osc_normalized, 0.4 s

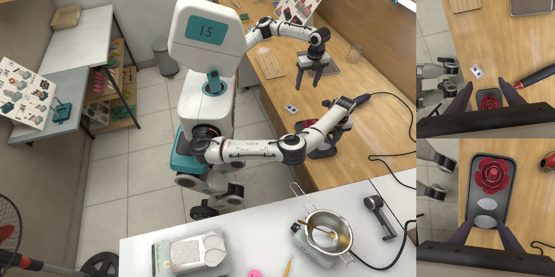R 556 -41 55, -1 0 -100, 96 27 0, 68. L 482 236 168, 0 0 -100, 96 27 0, 75. Base. Camera 218 -704 990, -18 57 -80, 98 14 -12

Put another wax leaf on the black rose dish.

[-0.001, 0.001, -0.085, 0.000, 0.000, 0.000, -0.03, -0.001, 0.004, 0.001, -0.004, -0.003, 0.000, -0.18, 0.000, 0.000, 0.000]
